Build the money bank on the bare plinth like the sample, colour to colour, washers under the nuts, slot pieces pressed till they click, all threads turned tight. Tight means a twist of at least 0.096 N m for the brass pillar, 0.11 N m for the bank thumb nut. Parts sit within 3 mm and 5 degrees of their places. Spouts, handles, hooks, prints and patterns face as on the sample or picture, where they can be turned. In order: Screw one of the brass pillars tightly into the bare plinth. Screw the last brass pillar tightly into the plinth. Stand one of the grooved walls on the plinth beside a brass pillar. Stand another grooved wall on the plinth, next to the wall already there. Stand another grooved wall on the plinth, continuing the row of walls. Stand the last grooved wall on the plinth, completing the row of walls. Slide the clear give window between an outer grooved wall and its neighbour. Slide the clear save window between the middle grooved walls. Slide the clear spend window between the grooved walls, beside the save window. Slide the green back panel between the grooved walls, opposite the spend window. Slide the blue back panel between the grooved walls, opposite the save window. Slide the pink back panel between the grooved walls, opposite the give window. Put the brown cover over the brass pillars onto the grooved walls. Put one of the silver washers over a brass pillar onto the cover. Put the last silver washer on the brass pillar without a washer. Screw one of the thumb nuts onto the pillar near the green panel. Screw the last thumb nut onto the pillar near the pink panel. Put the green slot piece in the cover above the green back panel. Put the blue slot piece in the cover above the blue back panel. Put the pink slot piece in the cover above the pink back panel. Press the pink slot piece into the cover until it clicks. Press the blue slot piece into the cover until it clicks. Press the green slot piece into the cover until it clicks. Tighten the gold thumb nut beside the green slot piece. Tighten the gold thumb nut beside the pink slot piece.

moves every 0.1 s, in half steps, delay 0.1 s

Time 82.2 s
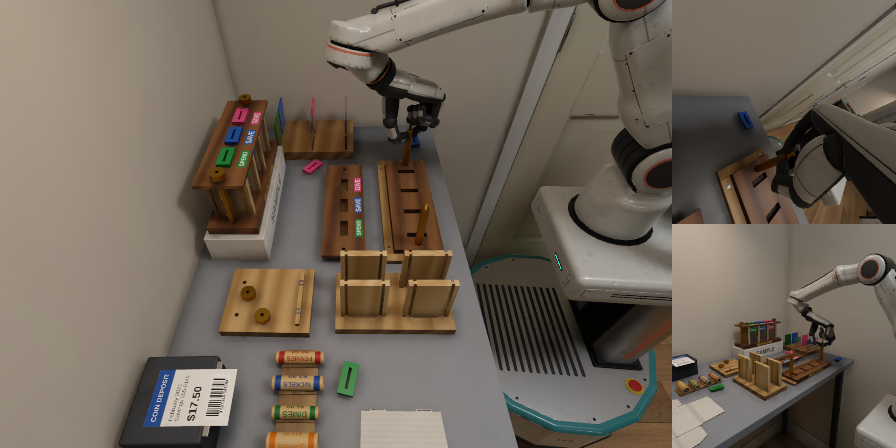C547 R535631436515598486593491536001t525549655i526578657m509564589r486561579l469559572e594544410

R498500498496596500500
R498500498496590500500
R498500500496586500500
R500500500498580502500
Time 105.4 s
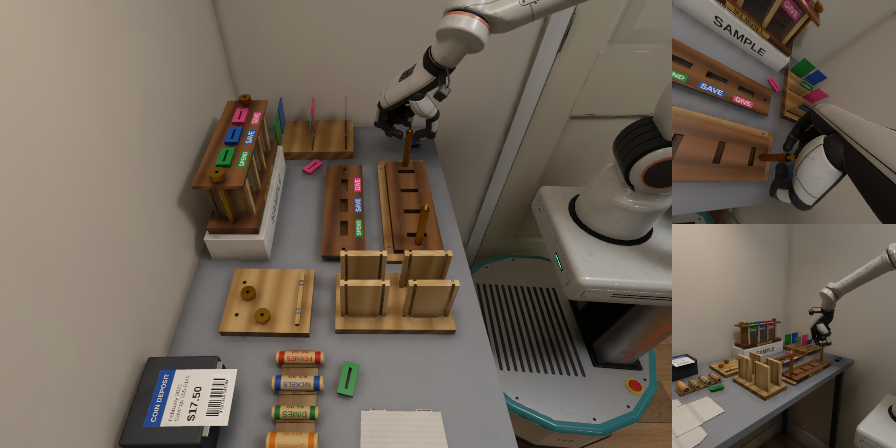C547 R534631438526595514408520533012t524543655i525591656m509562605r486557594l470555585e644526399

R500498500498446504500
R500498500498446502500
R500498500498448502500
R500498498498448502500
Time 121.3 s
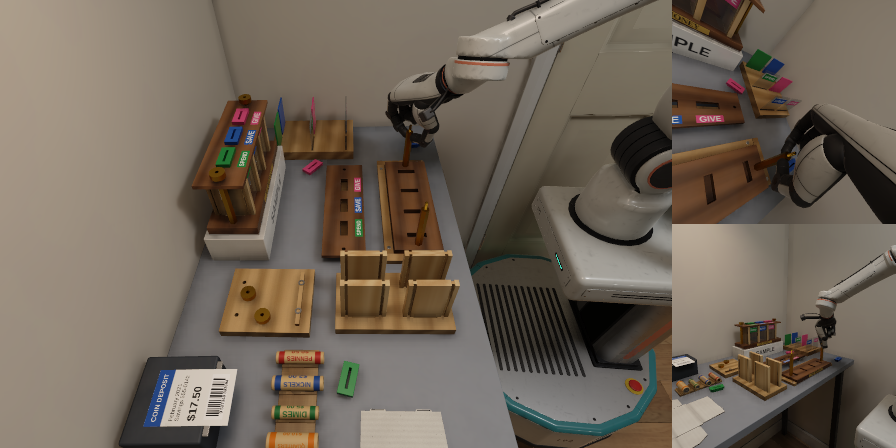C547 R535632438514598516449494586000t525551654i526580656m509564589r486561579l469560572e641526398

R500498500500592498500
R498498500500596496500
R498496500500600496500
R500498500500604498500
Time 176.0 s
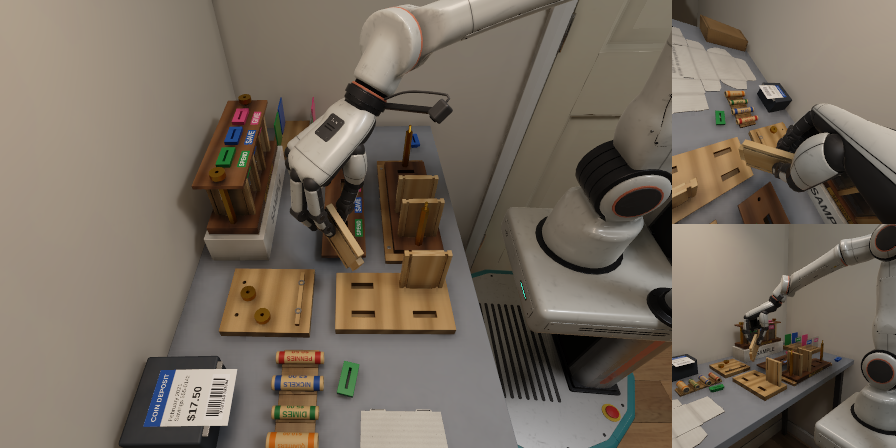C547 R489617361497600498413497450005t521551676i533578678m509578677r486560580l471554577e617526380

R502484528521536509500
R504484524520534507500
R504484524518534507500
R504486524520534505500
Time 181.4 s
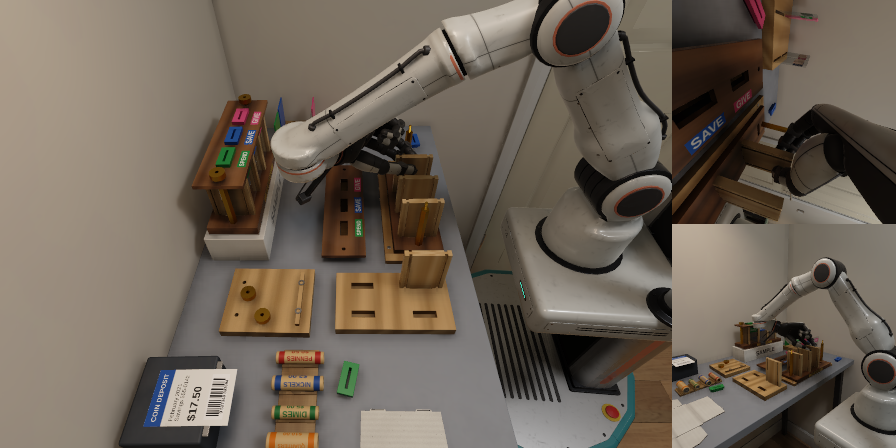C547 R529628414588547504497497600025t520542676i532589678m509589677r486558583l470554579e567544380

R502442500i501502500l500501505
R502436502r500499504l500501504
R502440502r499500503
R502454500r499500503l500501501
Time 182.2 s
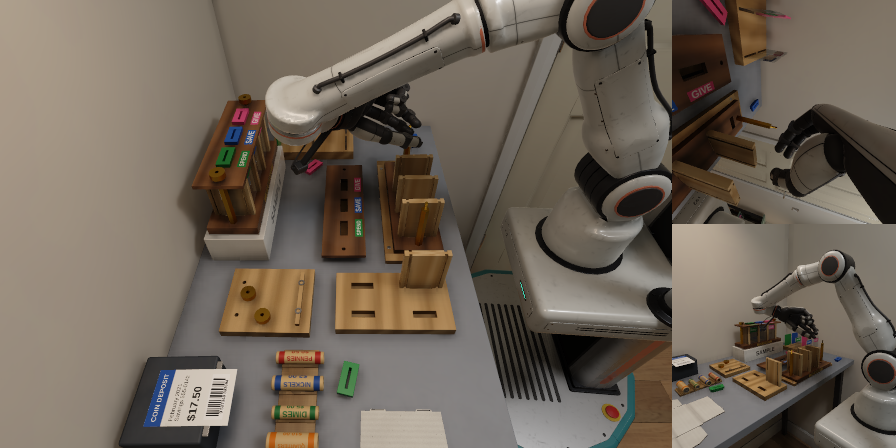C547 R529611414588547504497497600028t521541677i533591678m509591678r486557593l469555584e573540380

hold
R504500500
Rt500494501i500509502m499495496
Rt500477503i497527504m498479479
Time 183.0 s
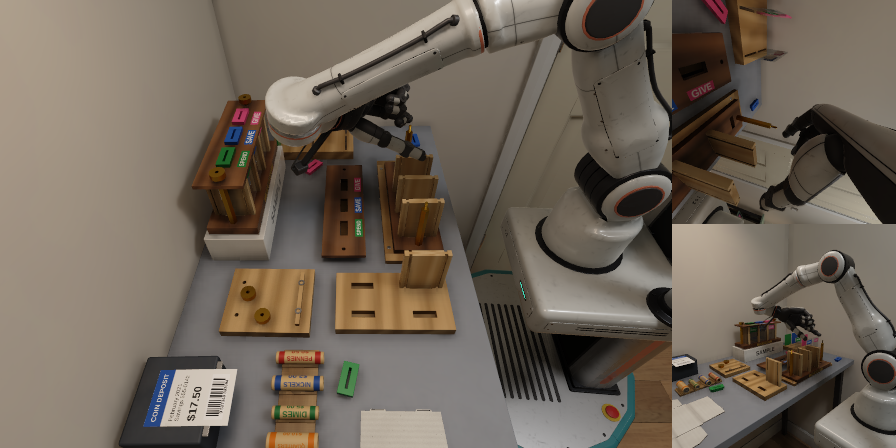C547 R529611414588546504497497600091t521490676i525645678m509562614r486557593l469555584e573540380

Rt500494499m500500491
hold
hold
hold
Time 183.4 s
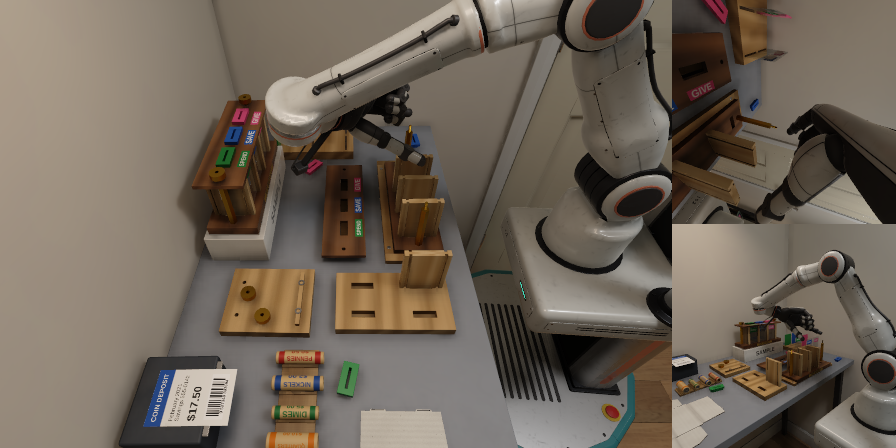C547 R529611414588546504497497600099t521484675i522648676m509562605r486557593l469555584e573540380

hold
R502492498495506512500t500502501i500492502
R504484494492514526500t500507502i500486502
R509480483491528542500t500512501i500483501
R510484467491538552500t500513501i500488500
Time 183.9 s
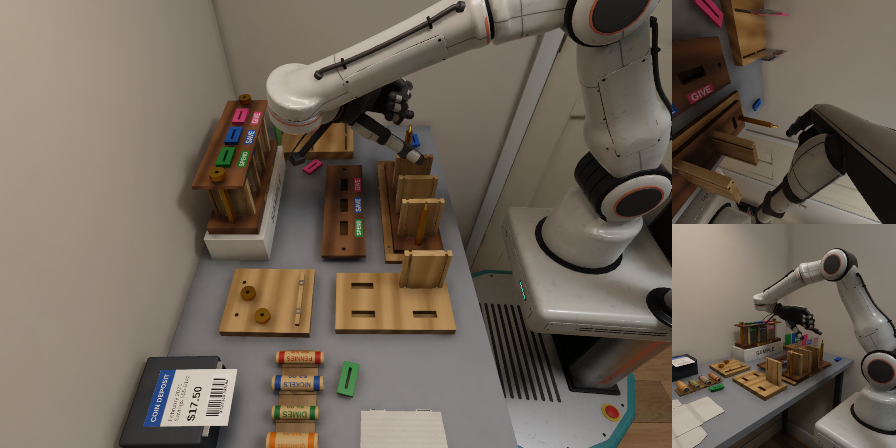C547 R529610413582557495505501600089t521489676i522636678m509562605r486557593l469555584e579536382

R511488455497544554500i499496500
R514494445503550552500i499498500
R512500435507554549500t500503498i500498500
R513504429511554541500t500499500i501496500
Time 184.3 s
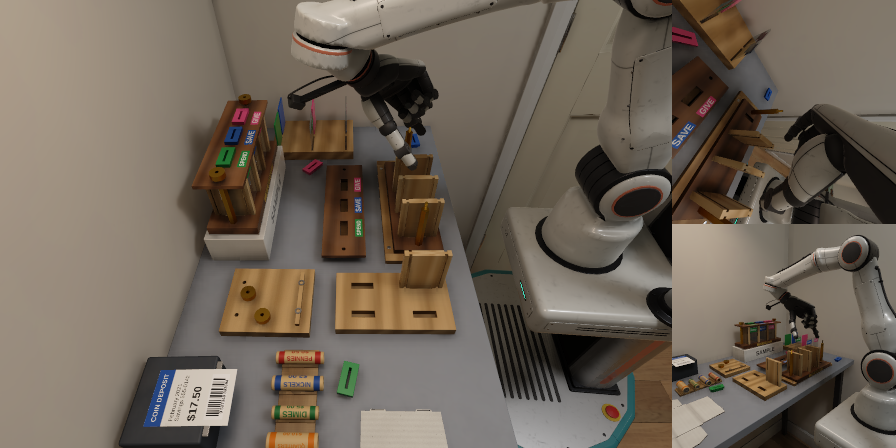C547 R530610401546584471537511592073t521500677i521628678m509562605r486557593l469555584e596529382

R511506423518556533500t500499500i500499500
R509506418520558527500t500504500
R508508412523560520500t500503500i500501500
R506510404525564512500t500503500
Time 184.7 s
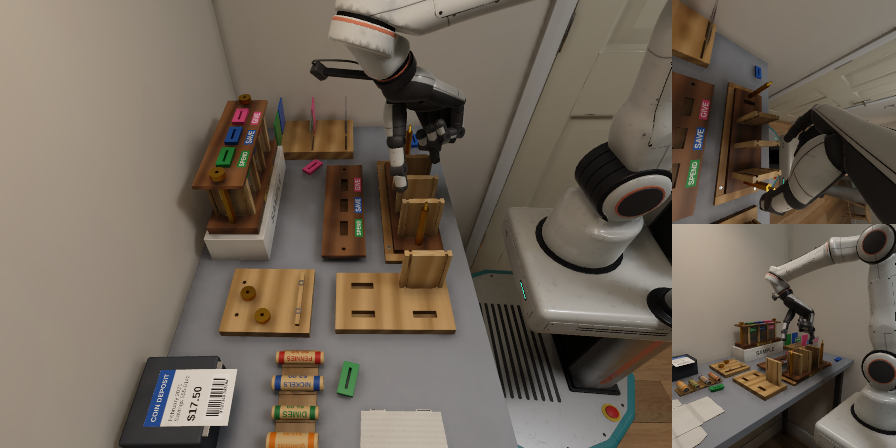C547 R530612383510596472569513571069t521503677i521626678m509562605r486557593l469555584e606527379

R505512398524566504500t500504500i500494500
R503512396522568497500t501518500i501481500m500500496r500501497l501501497
R500514402518564493500t500501500i500502500m500501500r500500501l501500500
R498518410515560491500m500500501
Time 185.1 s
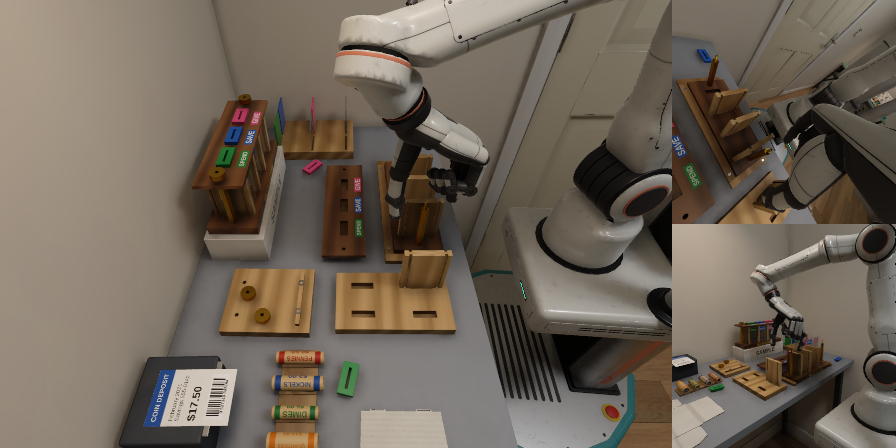C547 R530616359498600493597504525053t522514677i522615678m509562603r486557592l470556583e599529375

R499520430511548491500
R499520454505530492500
R500516476500514496500
R501508492498506500500
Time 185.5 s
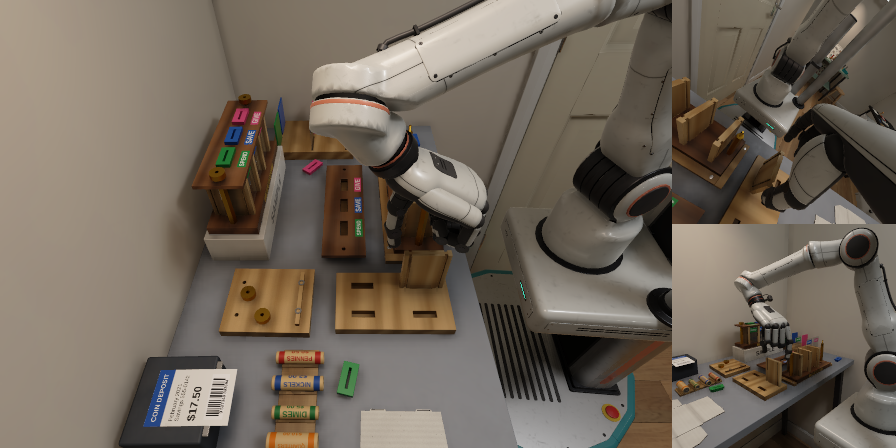C547 R530620348502600501600498500066t521506677i521627678m509562605r486557594l470555584e592531372

hold
hold
hold
hold
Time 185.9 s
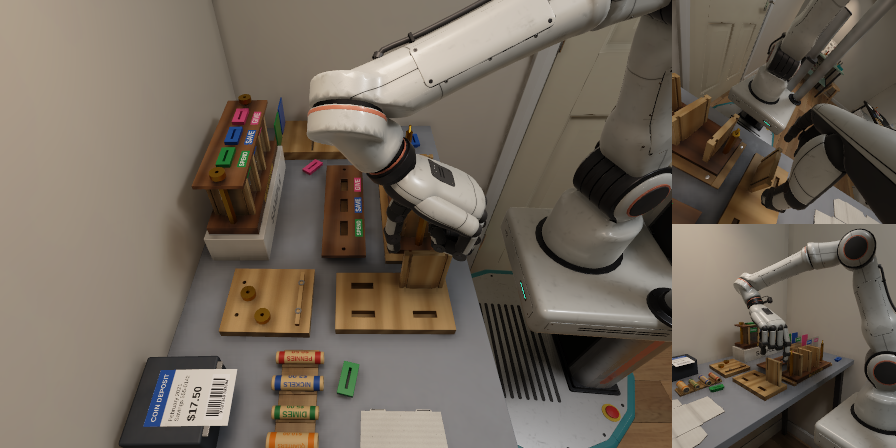C547 R530620348502600500600498499067t521506677i521627678m509562605r486557594l470555584e592531372

hold
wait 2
R502508502t500503500i500495500
R502516502
R502524502t500503500i500495500
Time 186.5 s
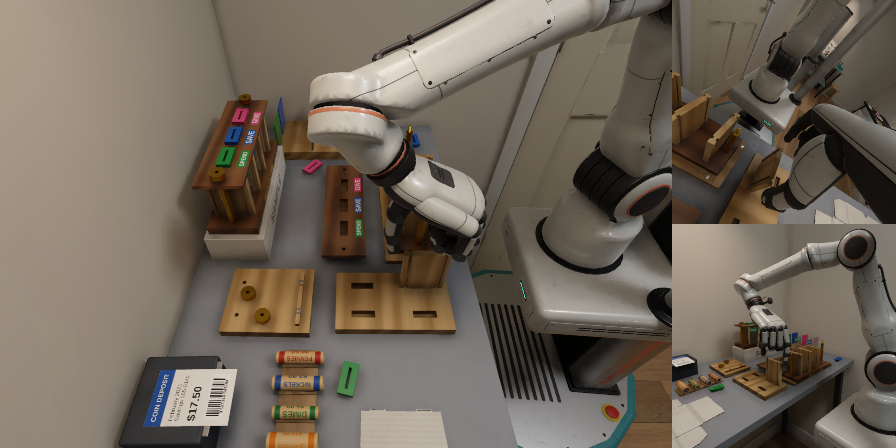C547 R530623348502600500600498499062t522508677i521622678m509562605r486557594l470555584e591531372

R500528502t500503500i500495500
R500524502i500495500
R502514502t500503500i500495500
Rt500503500i500495500
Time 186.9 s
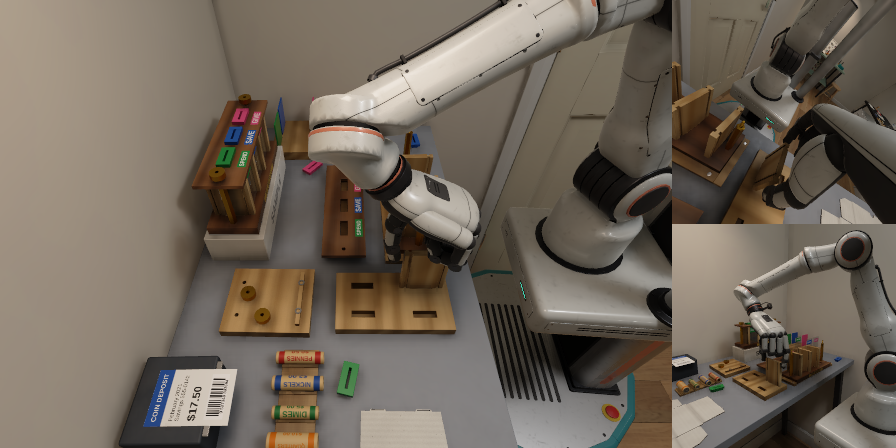C547 R530628348502600500600498499057t522511677i521617678m509562605r486557594l470555584e590532371

R502500500t500503499i500495498
Rt500503500i500495496
Rt500504500i500495493
Rt500507500i500494501r500501499
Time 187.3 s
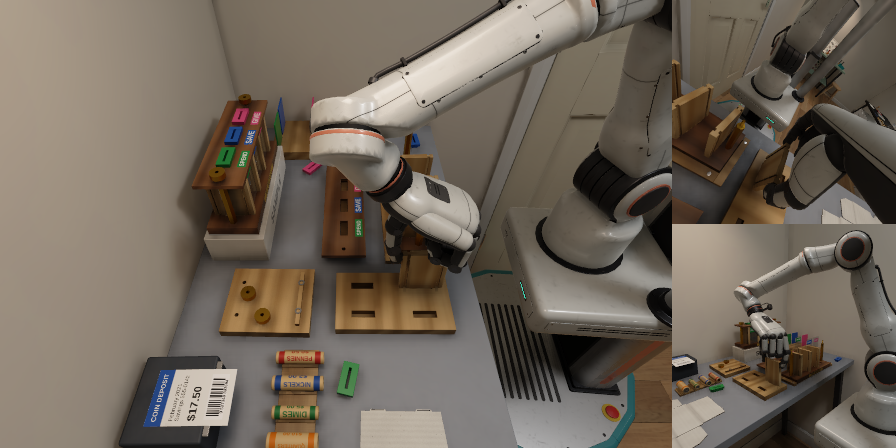C547 R530628348502600500600498499052t522513677i521611674m509562605r486557594l470555584e590532371

Rt501521498i502483501m500500496r500501497l500501497
R502490502t502534495i504470497r500500496l501500496
R500480502t502535495i504465493m500500495r499500496l501501496
R500468502t502536494i504465487m500500495r499500496l501501496
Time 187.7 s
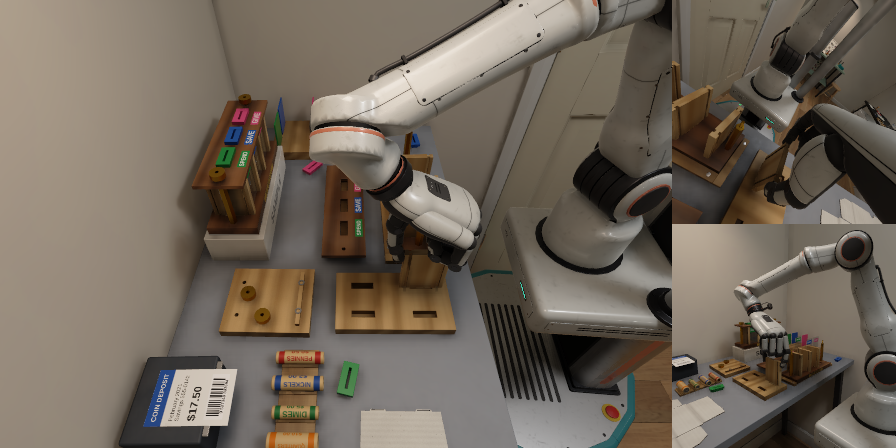C547 R530626348502600500600498499048t522517677i522611677m509562601r486557590l470556581e590532372

R502460502r500500496
R502462502t502537494m500500496r500501496l500501497
R502470502i503468490m500500496r500501496l500501497
hold
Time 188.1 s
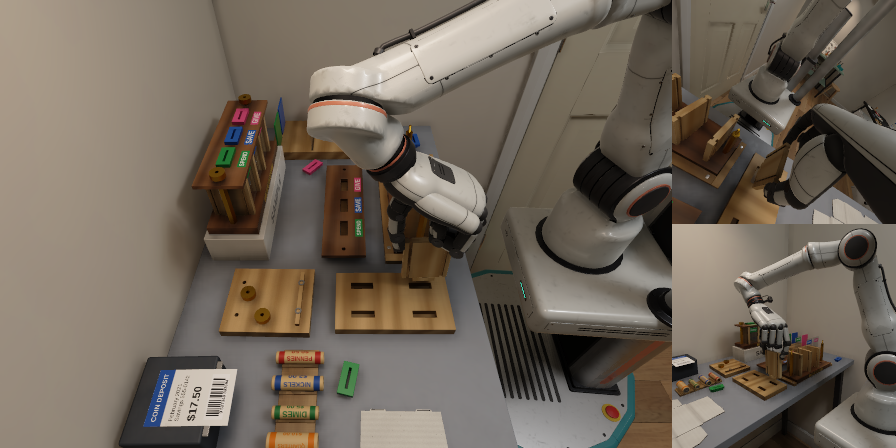C547 R530618348502600500600498499049t522515677i522610673m509562595r486558585l470558576e593531372

R502496500i503469491m500500496r500501496l500501497
hold
Rm500501497r500501497l500501497
R502498502i505469492r499502498l502497502
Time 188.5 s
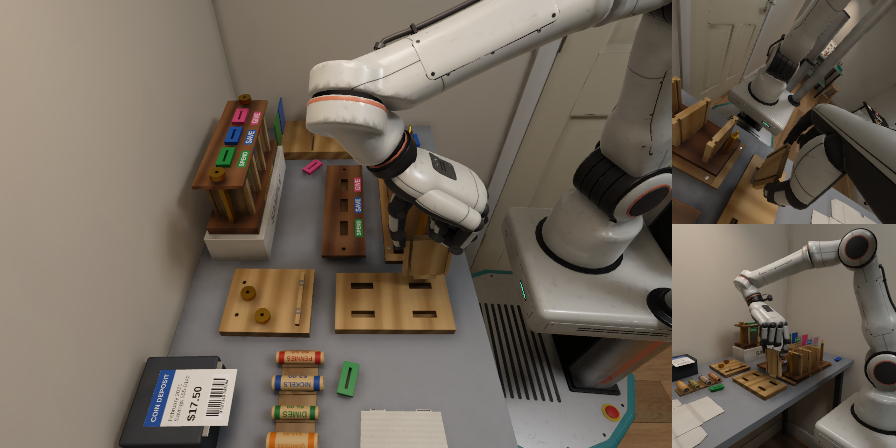C547 R530618348502600500600498499049t522515677i520610672m509562591r486558581l469559573e592531372

Rl502498502
Rl502498503
Rl502498502
Rl502498502
Rl502498502
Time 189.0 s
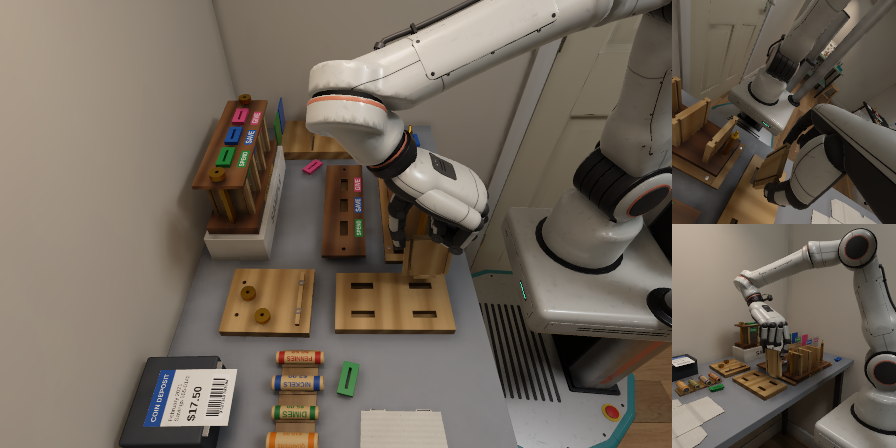C547 R530618348502600500600498499049t522516677i521610673m509563590r486560581l471554576e592531372

hold
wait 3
R494478504500498504500
R484456505499498508500
R473434514501500514500
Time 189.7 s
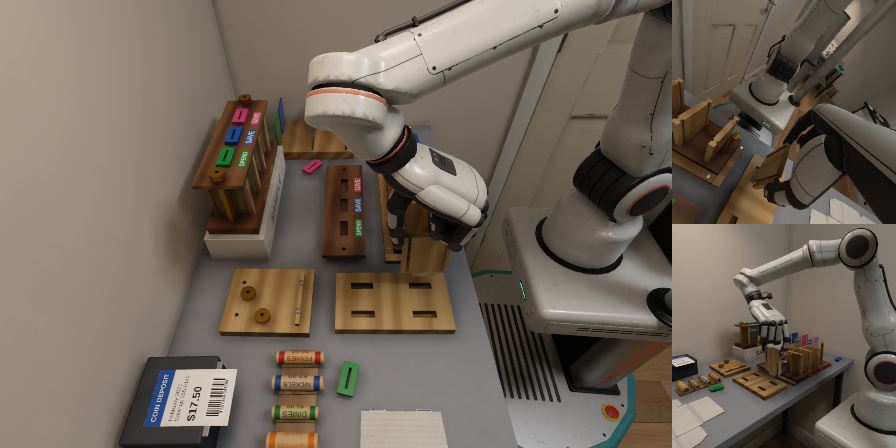C547 R528613348499600500600501500049t522516677i521610673m509563590r486560581l471554576e593530372

R466420526501502518500
R469418542501500518500
R472428562501500516500
R481448581501500516500
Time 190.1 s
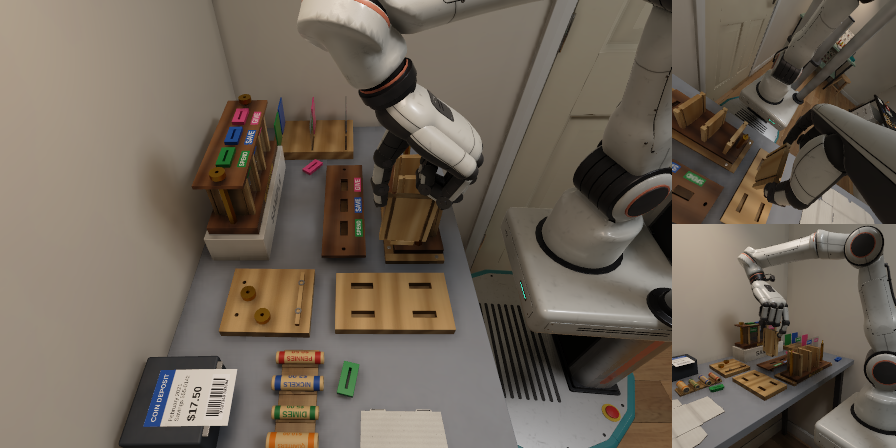C547 R520596357486599499599514499049t522516677i521610673m509563590r486560580l471554576e597529375

R490468598501500514500
R501484604501500512500
R507492607503502508500
R513496605504502506500
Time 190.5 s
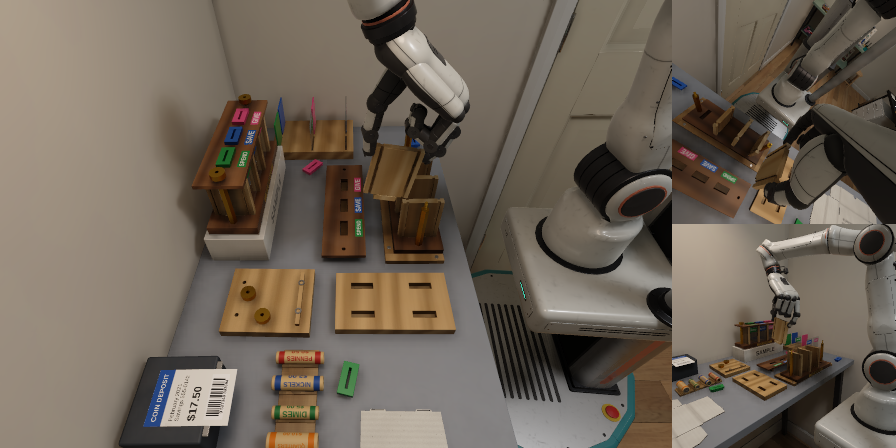C547 R518592378477597499597523499049t522516677i521610673m509563590r486560580l471554576e604527380

R519498605
R527496604
R531496602502500498500
R538500601502500496500
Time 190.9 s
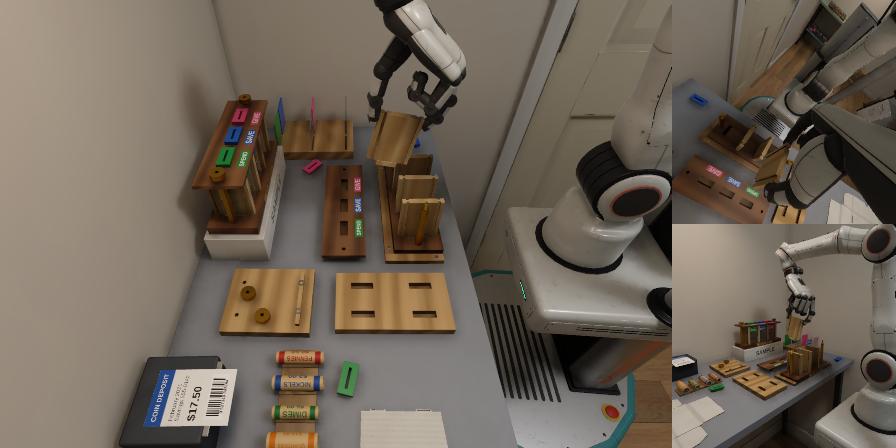C547 R523591401476597498597524499049t522516677i521610673m509563590r486560580l471554576e608527382

R540504597503500492500
R538522593503500488500
R535546584503502486500
R526568568503502484500
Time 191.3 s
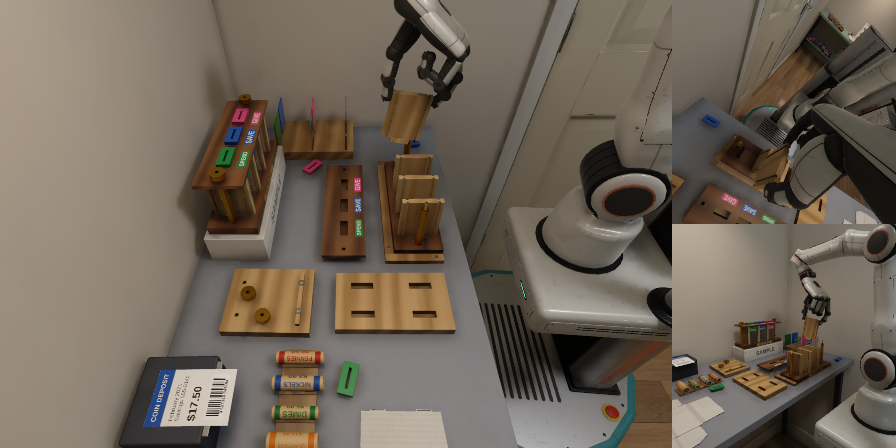C547 R530596421482598498598518499049t522516677i521610673m509563590r486560580l471554576e608527385

R519584553503500484500
R512594537501500484500
R506594524501500484500
R503576514501500490500
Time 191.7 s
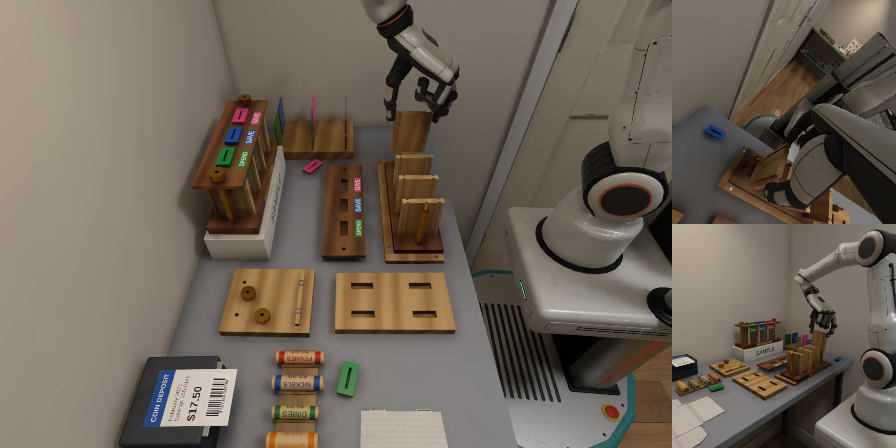C547 R534615430494600498600506498049t522516677i521610673m509563590r486560580l471554576e599529389

R501552508502500496500
R504524502
R502506500
hold
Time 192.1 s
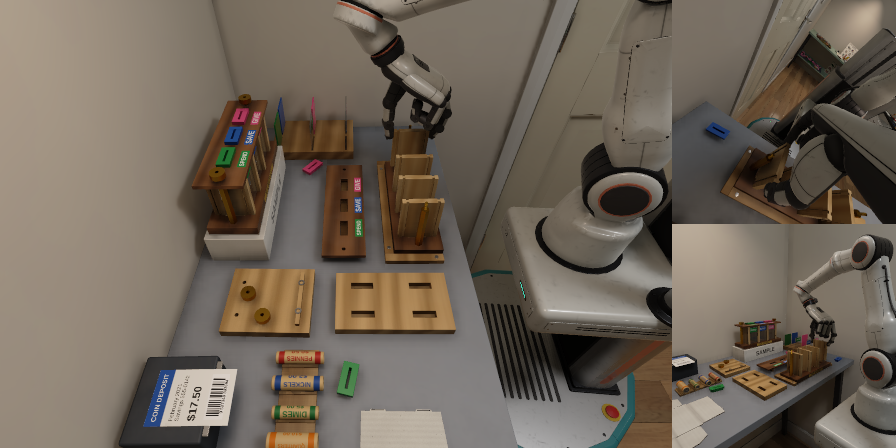C547 R534623432496600499600504498049t522516677i521610673m509563590r486560580l471554576e596530390

hold
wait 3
R502500498
hold
hold
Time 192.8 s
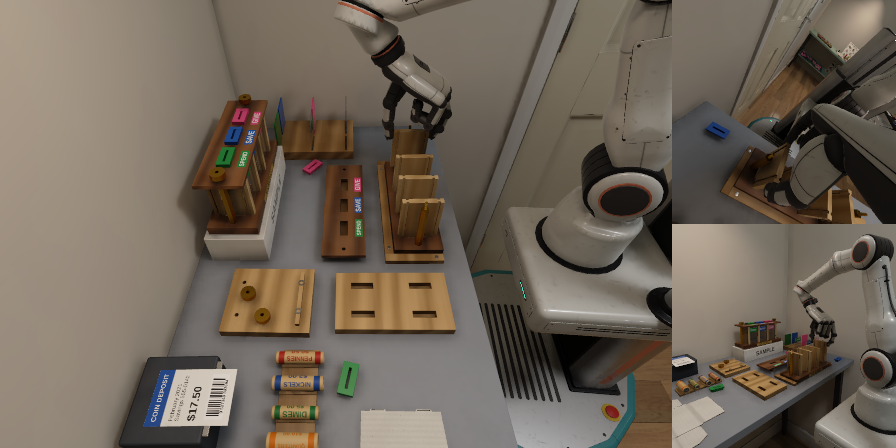C547 R534623431496600499600504499049t522516677i521610673m509563590r486560580l471554576e596530390

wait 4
R502500500496500498500
R502502500494500498500
hold
hold
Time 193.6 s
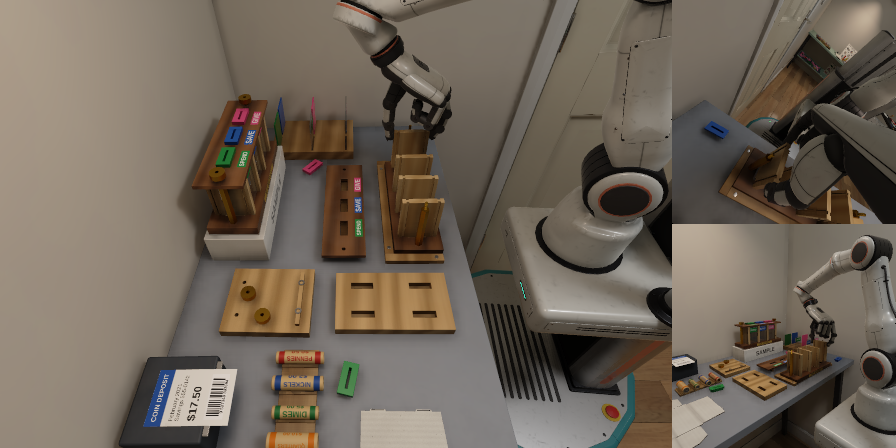C547 R534623431497600497600503498049t522516677i521610673m509563590r486560580l471554576e595530391

R502500500
hold
hold
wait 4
R502502498
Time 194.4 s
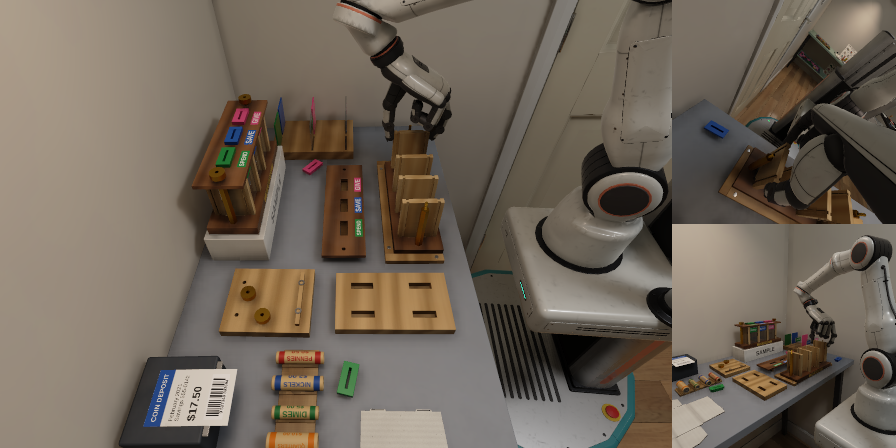C547 R534623431497600497600503498049t522516677i521610673m509563590r486560580l471554576e595530391

R502504498
R502508498
R502514500
R502516500
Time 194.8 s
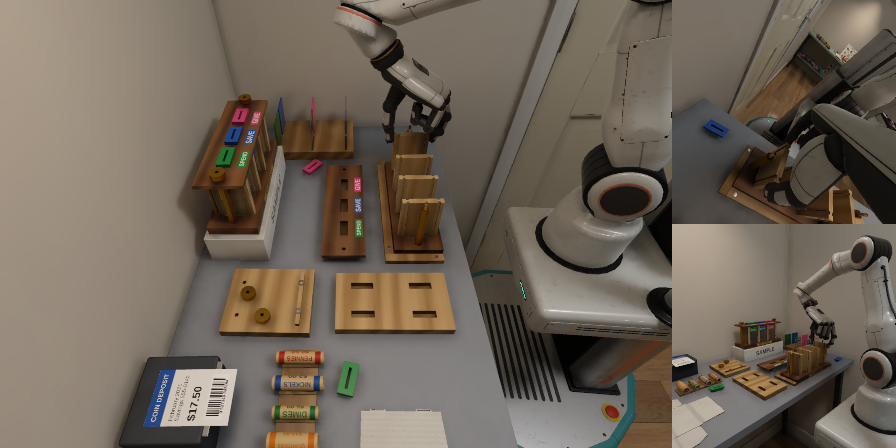C547 R534625431497600497600503498049t521516677i521610673m509563590r486560580l471554576e595530391

R502522500
R500526500
R500518500
R502512500
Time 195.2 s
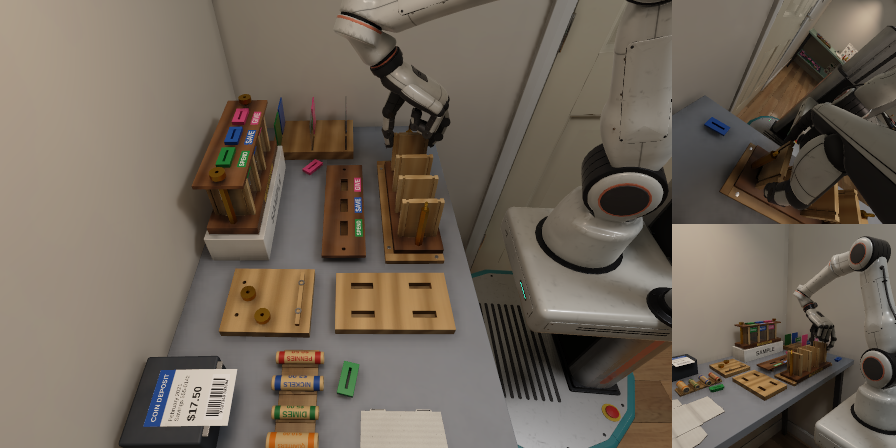C547 R534629431497600497600503498049t521515677i522609672m509563590r486560580l471554576e594531391

R502506500
hold
hold
hold
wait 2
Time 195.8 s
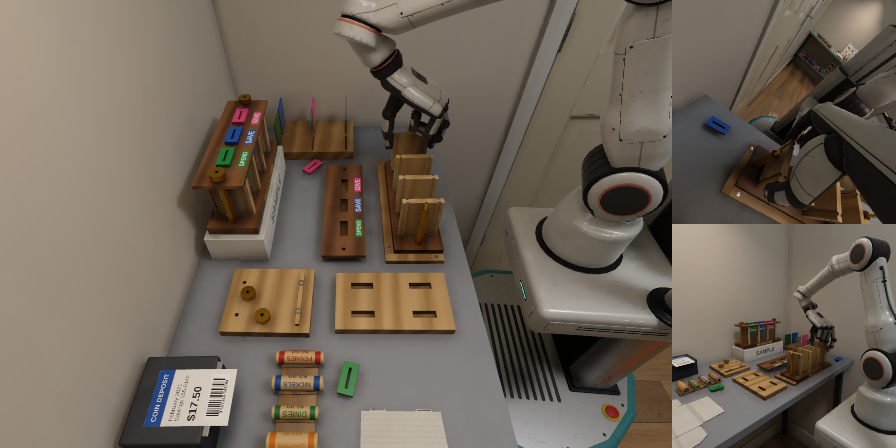C547 R534629431497600497600503498049t521515677i522609672m509563590r486560580l471554576e594531391

R502498500
R502494500
R500492500
R500492500
hold
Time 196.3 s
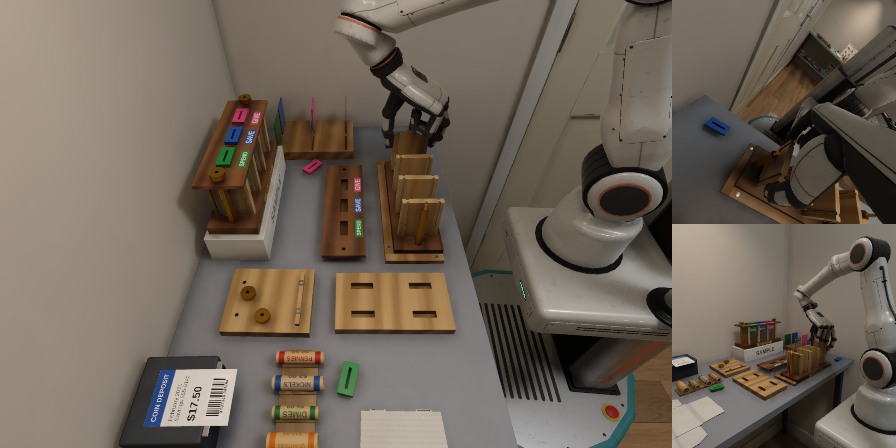C547 R534628431497600497600503498049t521515677i522609672m509563590r486560580l471554576e594531391

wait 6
R502498498
hold
hold
hold
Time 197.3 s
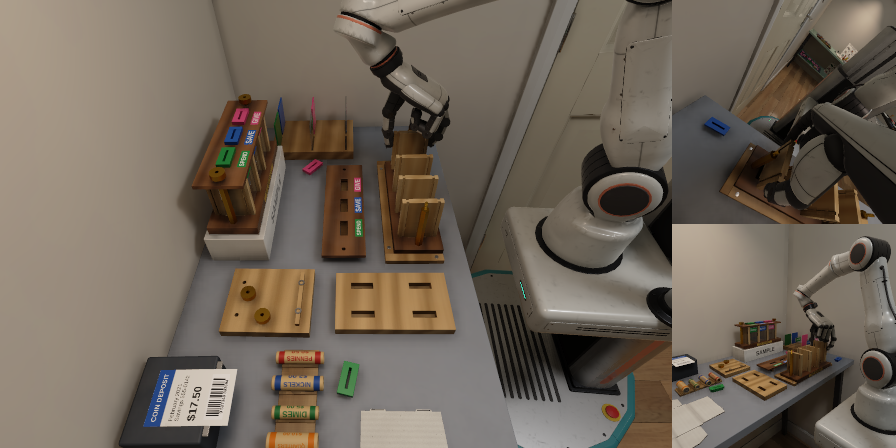C547 R534628431497600497600503498049t521515677i522609672m509563590r486560580l471554576e594531391

R500498500506500500500
R500496498512500501500
hold
hold
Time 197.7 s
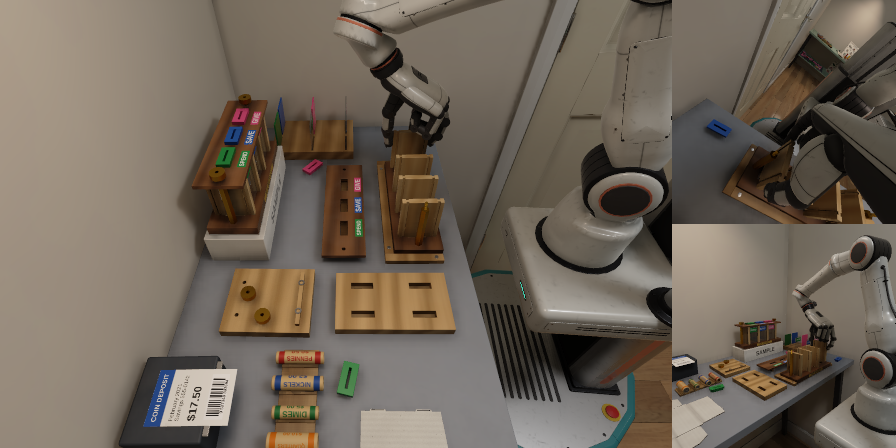C547 R534628431497600502600503499049t521515677i522609672m509563590r486560580l471554576e595530390

R502500500500500500500
hold
hold
R500498500
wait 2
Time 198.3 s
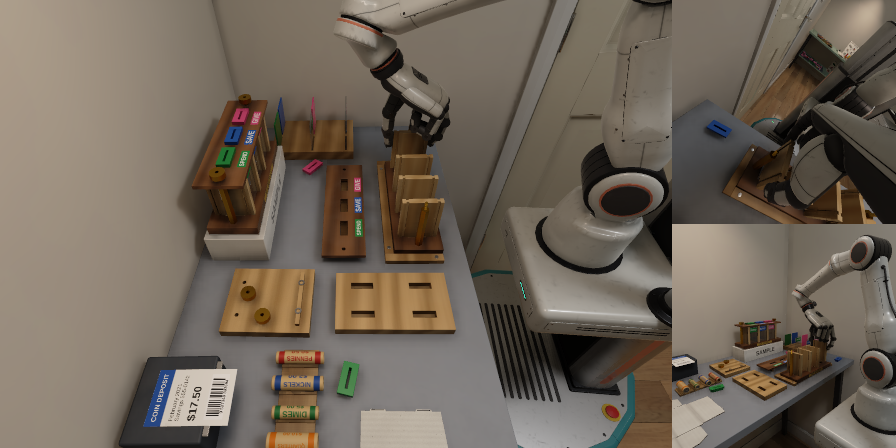C547 R534628431497600502600503499049t521515677i522609672m509563590r486560580l471554576e595530390

hold
hold
R502498500
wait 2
R502502500
R502504500
R502510500
R502514500
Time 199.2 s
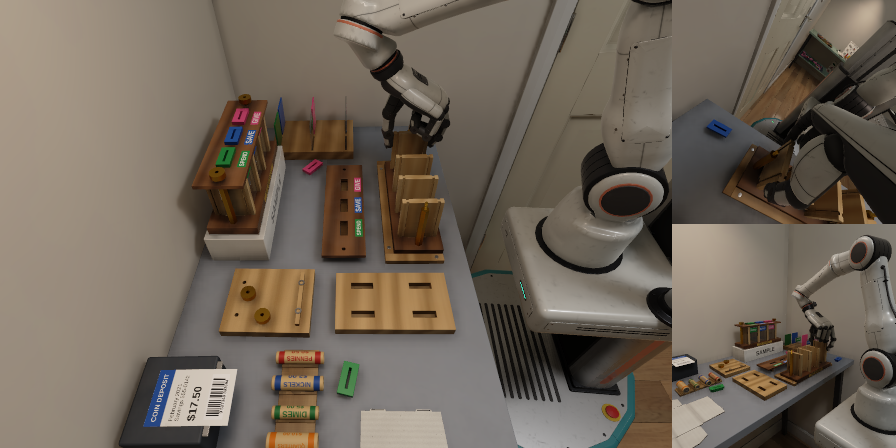C547 R534629431497600502600503499049t521515677i522609672m509563590r486560580l471554576e595530390

R502514500
R502516500
R502520500
R502520498
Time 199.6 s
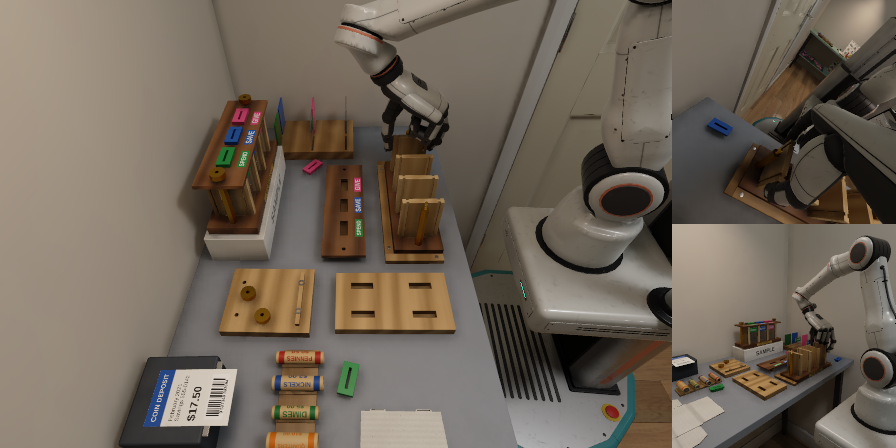C547 R534632431496600502600504499049t521515677i522609672m509563590r486560580l471554576e594530391

R502516498
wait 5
R502512500500500498500
hold
hold
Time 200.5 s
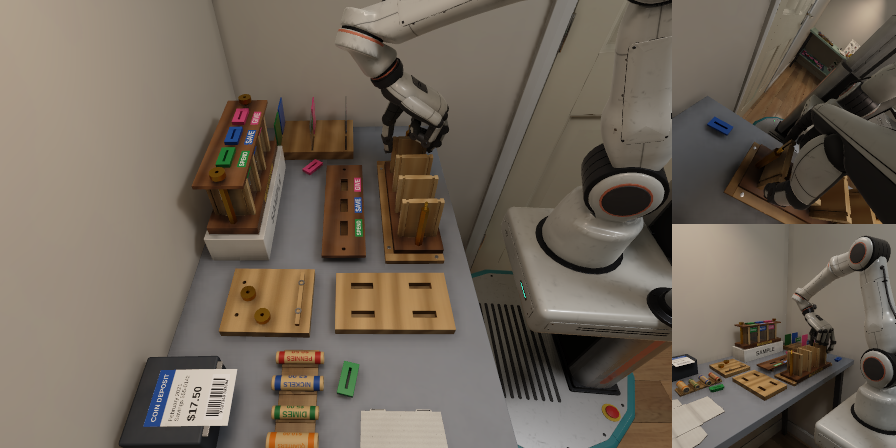C547 R534632431496600503600504498050t521514677i522609672m509563590r486560580l471554577e594531390

R502506500t501519498i502484497l500500501
R502500500t501500500i500499500r500500499l500500501
R502500500t500499500i500501502r500500499l501500500
Rt500499500i500501504r500499500l501500500
Rt500499500i500501505r499500500
R502496500t500498500i500502503r500501500
R502484500t500494500i500509502m500499506r500500504l501500502
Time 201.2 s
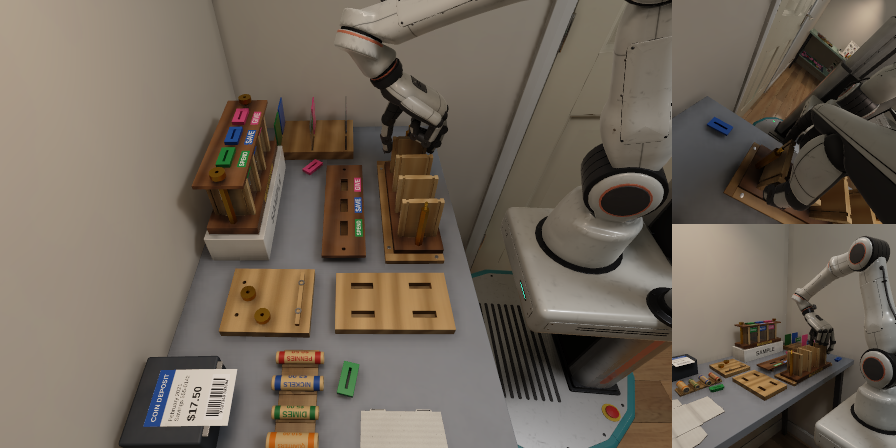C547 R534632431497600503600503499054t521511677i521612677m509563590r486559580l470554577e594531391

R500468500t500492500i500512501m500499508r500499505
R500448500t500497500m500500509l500501505
R502436500t500501500m500500508r500498508l500501505
R502446500m500500507
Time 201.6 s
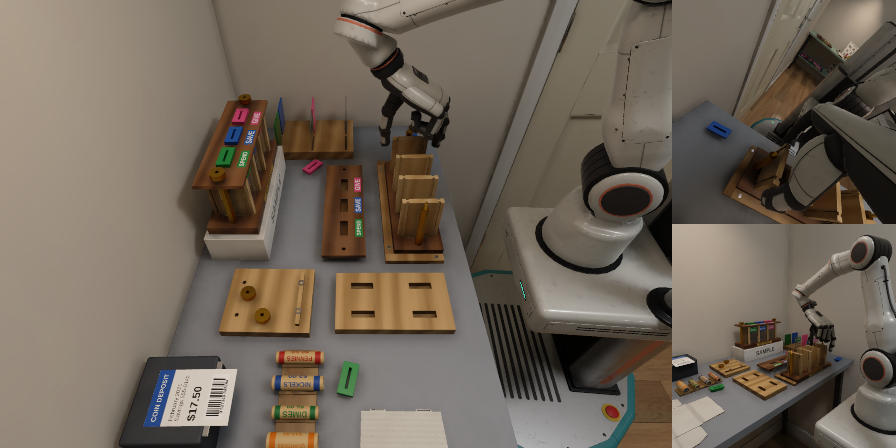C547 R534622431497600503600503499065t521506677i521624679m509562601r486558587l469554582e597530389

R500466500r500499506
R500486500t500501500l501501501
Rr500500502
R502500500
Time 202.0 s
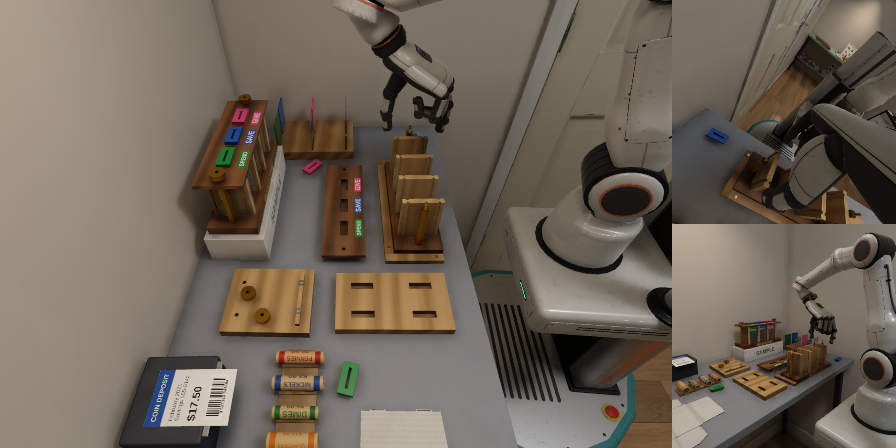C547 R534617431497600503600503499064t521507677i521624679m509562605r486557594l470555584e598529389

hold
Ri500501500
Rt500498500i501505500m500500506
Rt500491501i505512501m498507532
Rt500483500i508517500m498539561
Rt500481498i509514499m501575560
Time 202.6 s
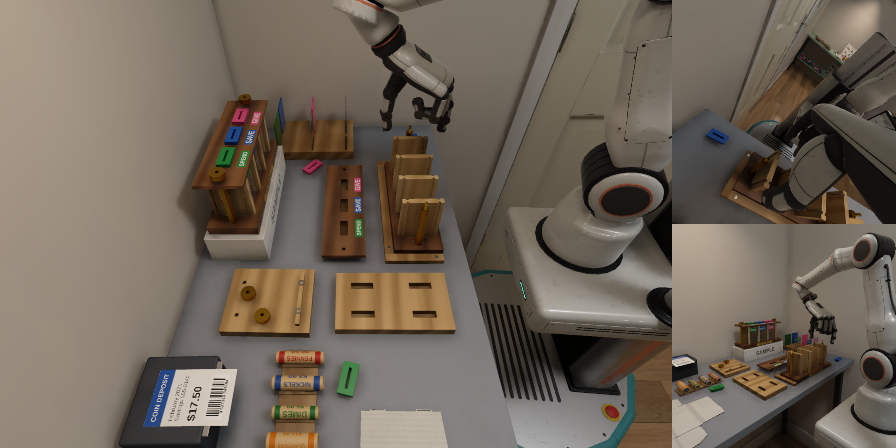C547 R534617432497600503600503499086t521497677i527639679m507571643r486557594l470555584e598529389

Rt500487498i503510498m502569535
Ri504506498m501547508
Ri503503499m501520500
hold
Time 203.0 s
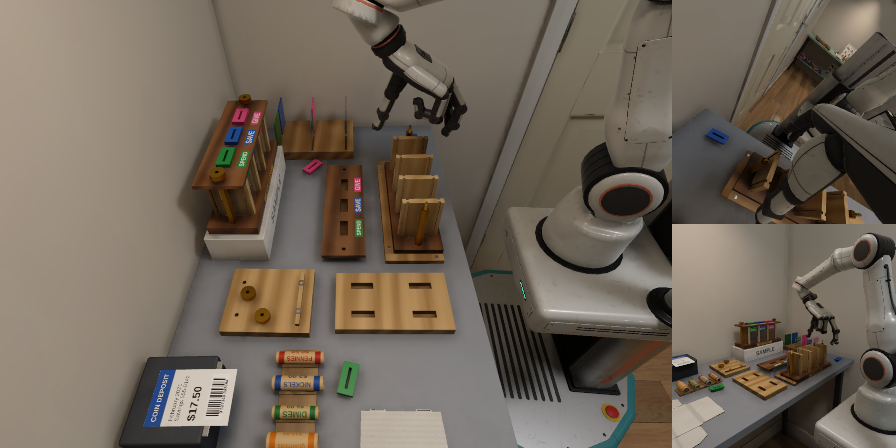C547 R534617431497600503600503499136t521484675i532648677m509644678r486557594l470555584e598529389

hold
hold
hold
R491490513502500500500t500506501i500495501m500498500
R478486529506500498500t500512501i500489501m500492500
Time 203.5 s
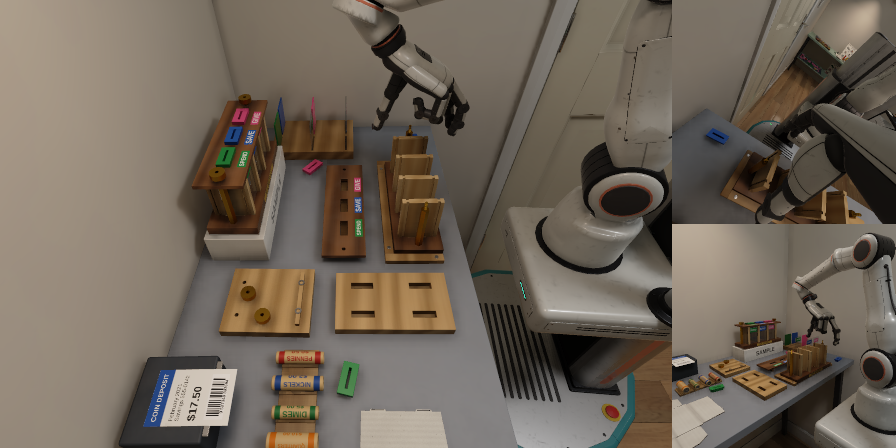C547 R534617432497600503600503499136t521485675i534648677m509649678r486557594l470555584e597530390

R461492550510500497500t500515501i500486501m500487500
R448500565514500495500t500513500i500488500m500487500
R443508574516500495500t500512500i500489500m500487500
R441510576516500497500t500513500i500489500m500488500
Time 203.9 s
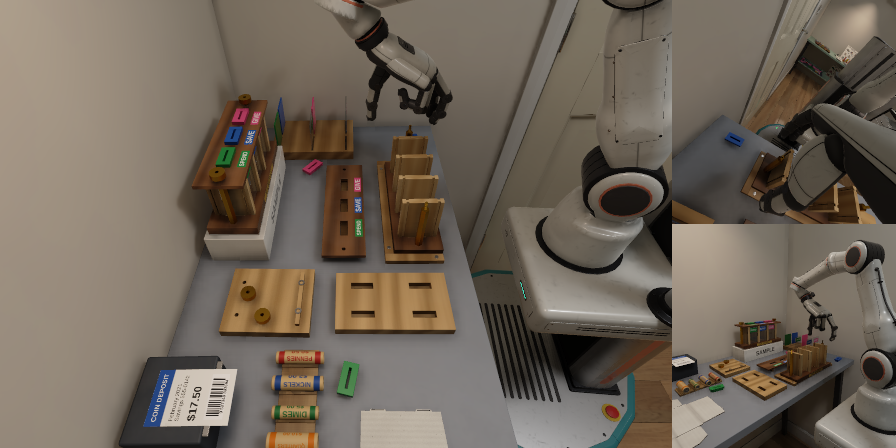C547 R524616444500599511600500499109t521503677i534631678m509635678r486557594l470555584e584535395

R441510576516500497500t500514500i500488500m500488500
R441510578518500497500t500512500i500489500m500488500
R441512576518500499500t500510500i500488500m500488500
R441510576518500499500t500509500i500488500m500488500
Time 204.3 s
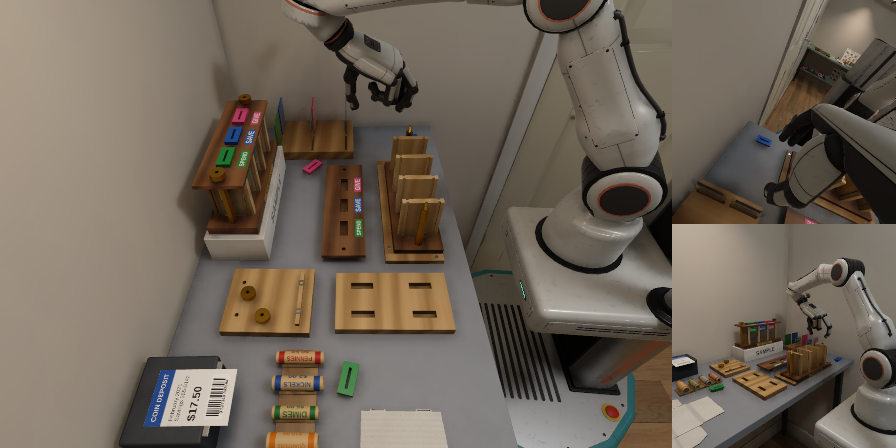C547 R511619461504597522600496498077t521519677i534616678m509618678r486557594l470555584e568547403

R441512576518498497500t500509500i500488500m500488500
R445516571516498497500t500509500i500488500m500488500
R461518552514500499500t500509500i500487500m500488500
R476516533t500509500i500487500m500488500
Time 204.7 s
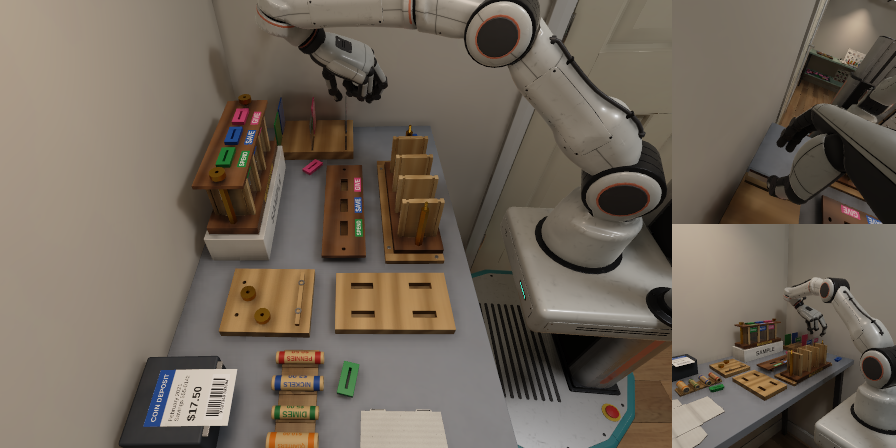C547 R499622477507594532600493497050t521530677i534600678m509603678r486557594l470555584e555563410

R489508515506498502500t500510500i500494500m500489500
Rt500509500i500496500m500495500
Rt500504500m500496500
Rt500499500m500499500
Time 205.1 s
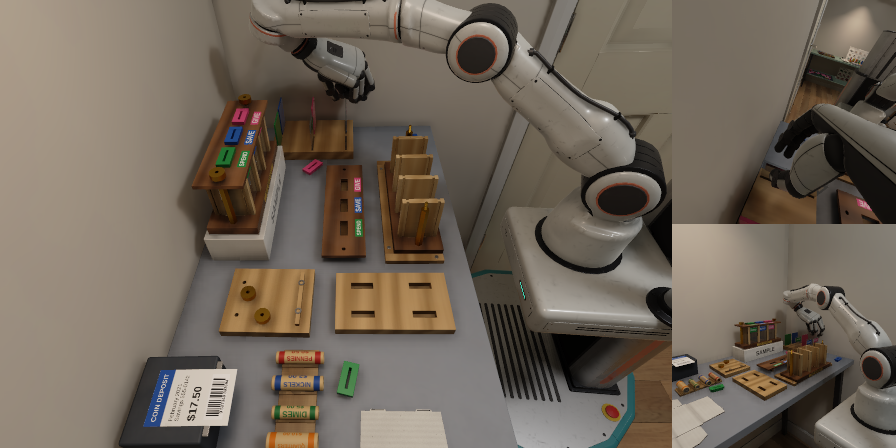C547 R496624480507593535600494497028t521541677i534590678m509591678r486557594l470555584e554565411

Rt500508498i499495499m500495499r500500498l500500499
Rt500502500i500499500m500499500r500501500l500500501
Rt500507499i500497499m500497499r500500499l500500499
Rt500498501i500502500m500502501r500500501l500500501
